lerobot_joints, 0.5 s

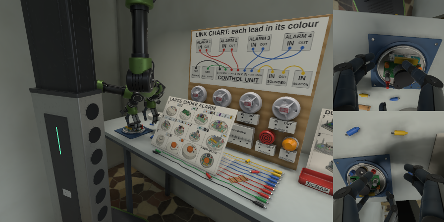R joints -13 -9 92 37 -63 112, 406 -81 86, 0 1 -100, -35 -94 -1, 67, tips 0 -43 145, 12 42 146, -12 41 146. L joints -52 -1 79 -34 -99 -58, 323 3 55, 0 -1 -100, 37 93 -1, 59, tips 0 39 144, 12 -38 146, -12 -38 147. Torso joints 824. Base. Camera -607 -623 474, 89 37 -27, 39 -92 1
{"right_j1.pos": -13.4, "right_j2.pos": -9.3, "right_j3.pos": 91.9, "right_j4.pos": 37.4, "right_j5.pos": -63.3, "right_j6.pos": 112.3, "right_grip.pos": 53, "right_thumb_x.pos": 0.0, "right_thumb_y.pos": -42.9, "right_thumb_z.pos": 145.2, "right_index_x.pos": 11.5, "right_index_y.pos": 41.6, "right_index_z.pos": 146.4, "right_middle_x.pos": -11.5, "right_middle_y.pos": 41.3, "right_middle_z.pos": 146.3, "left_j1.pos": -52.5, "left_j2.pos": -1.3, "left_j3.pos": 78.6, "left_j4.pos": -33.8, "left_j5.pos": -98.5, "left_j6.pos": -57.6, "left_grip.pos": 47, "left_thumb_x.pos": 0.0, "left_thumb_y.pos": 38.6, "left_thumb_z.pos": 144.3, "left_index_x.pos": 11.5, "left_index_y.pos": -38.3, "left_index_z.pos": 146.4, "left_middle_x.pos": -11.5, "left_middle_y.pos": -37.5, "left_middle_z.pos": 146.5, "t1.pos": 823.5, "forward.pos": 0.0, "left.pos": 0.0, "turn_left.pos": 0.0}

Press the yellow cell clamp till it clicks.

{"right_j1.pos": -13.4, "right_j2.pos": -9.4, "right_j3.pos": 92.2, "right_j4.pos": 37.3, "right_j5.pos": -63.5, "right_j6.pos": 112.5, "right_grip.pos": 54, "right_thumb_x.pos": 0.0, "right_thumb_y.pos": -43.5, "right_thumb_z.pos": 145.2, "right_index_x.pos": 11.5, "right_index_y.pos": 41.2, "right_index_z.pos": 146.4, "right_middle_x.pos": -11.5, "right_middle_y.pos": 41.7, "right_middle_z.pos": 146.3, "left_j1.pos": -52.0, "left_j2.pos": -2.9, "left_j3.pos": 83.5, "left_j4.pos": -33.0, "left_j5.pos": -100.3, "left_j6.pos": -59.9, "left_grip.pos": 49, "left_thumb_x.pos": 0.0, "left_thumb_y.pos": 40.6, "left_thumb_z.pos": 146.8, "left_index_x.pos": 11.5, "left_index_y.pos": -39.1, "left_index_z.pos": 146.4, "left_middle_x.pos": -11.5, "left_middle_y.pos": -37.2, "left_middle_z.pos": 146.6, "t1.pos": 822.5, "forward.pos": 0.0, "left.pos": 0.1, "turn_left.pos": 0.0}
